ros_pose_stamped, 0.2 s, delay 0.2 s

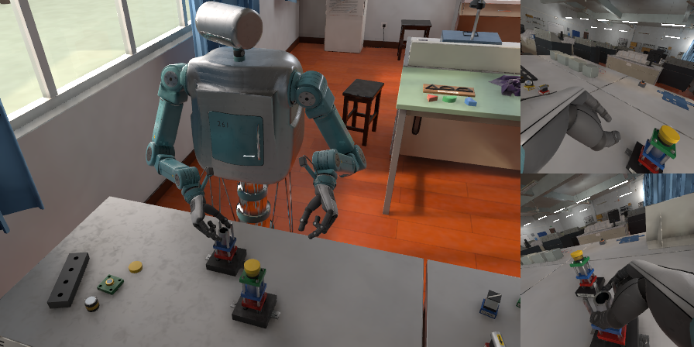R 431 63 930, 4 83 -56, 100 -4 0, 31, tips 15 15 125, 15 78 126, 6 44 71. L 454 332 1019, 64 -45 -62, -58 -82 0, 11, tips 15 -28 124, 15 -66 125, 6 -44 74. Base. Camera 1293 508 1770, -78 -29 -55, -32 95 -4
right_pose: {position: {x: 0.4307, y: 0.0633, z: 0.9303}, orientation: {x: -0.637, y: -0.610, z: -0.341, w: 0.325}}
right_gripper: {position: 0.0315}
right_thumb: {thumb_x: 0.0149, thumb_y: 0.0147, thumb_z: 0.1247}
right_index: {index_x: 0.0152, index_y: 0.0784, index_z: 0.1255}
right_middle: {middle_x: 0.0063, middle_y: 0.0440, middle_z: 0.0713}
left_pose: {position: {x: 0.4538, y: 0.3316, z: 1.0193}, orientation: {x: 0.857, y: -0.272, z: 0.418, w: 0.133}}
left_gripper: {position: 0.0115}
left_thumb: {thumb_x: 0.0154, thumb_y: -0.0284, thumb_z: 0.1238}
left_index: {index_x: 0.0148, index_y: -0.0662, index_z: 0.1250}
left_middle: {middle_x: 0.0062, middle_y: -0.0436, middle_z: 0.0739}
base: {forward: 0.0000, left: 0.0000, turn_left: 0.000}

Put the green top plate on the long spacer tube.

right_pose: {position: {x: 0.4307, y: 0.0633, z: 0.9363}, orientation: {x: -0.637, y: -0.610, z: -0.341, w: 0.325}}
right_gripper: {position: 0.0314}
right_thumb: {thumb_x: 0.0151, thumb_y: 0.0142, thumb_z: 0.1246}
right_index: {index_x: 0.0152, index_y: 0.0778, index_z: 0.1255}
right_middle: {middle_x: 0.0063, middle_y: 0.0440, middle_z: 0.0737}
left_gripper: {position: 0.0119}
left_thumb: {thumb_x: 0.0152, thumb_y: -0.0283, thumb_z: 0.1238}
left_index: {index_x: 0.0146, index_y: -0.0658, index_z: 0.1249}
left_middle: {middle_x: 0.0066, middle_y: -0.0437, middle_z: 0.0736}
base: {forward: 0.0000, left: 0.0001, turn_left: 0.000}
